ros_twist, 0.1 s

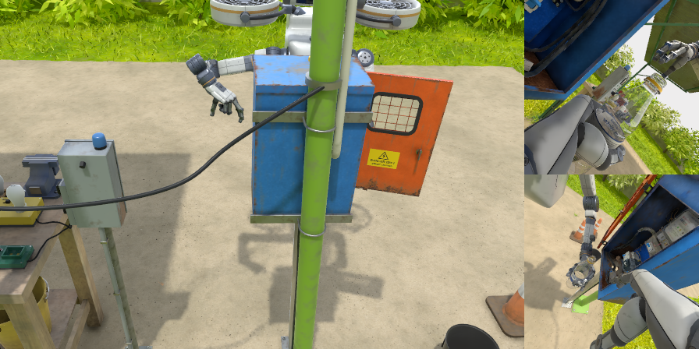R 297 -372 1260, 2 1 -100, 36 93 2, 96, tips 15 -12 123, 24 106 124, 6 106 125, -10 40 66, -21 39 59. L 263 -238 1067, -56 -83 1, -82 55 -14, 25, tips 15 -17 123, 21 -62 124, 5 -50 125, -13 -55 120, -28 -89 109. Camera 1777 -324 2029, -82 5 -57, 4 100 3

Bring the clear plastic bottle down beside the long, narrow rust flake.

right_twist: {linear: {x: 0.000, y: 0.000, z: -0.084}, angular: {x: 0.00, y: 0.00, z: 0.00}}
right_gripper: {position: 0.096}
right_thumb: {thumb_x: 0.000, thumb_y: 0.000, thumb_z: 0.000}
right_index: {index_x: 0.000, index_y: 0.000, index_z: 0.000}
right_middle: {middle_x: 0.000, middle_y: 0.000, middle_z: 0.000}
right_ring: {ring_x: 0.000, ring_y: 0.000, ring_z: 0.000}
right_little: {little_x: 0.000, little_y: 0.000, little_z: 0.000}
left_twist: {linear: {x: 0.000, y: -0.001, z: -0.086}, angular: {x: 0.00, y: 0.00, z: 0.00}}
left_gripper: {position: 0.010}
left_thumb: {thumb_x: 0.000, thumb_y: 0.000, thumb_z: 0.000}
left_index: {index_x: 0.000, index_y: 0.000, index_z: 0.000}
left_middle: {middle_x: 0.000, middle_y: 0.000, middle_z: 0.000}
left_ring: {ring_x: 0.000, ring_y: 0.000, ring_z: 0.000}
left_little: {little_x: 0.000, little_y: 0.000, little_z: 0.000}
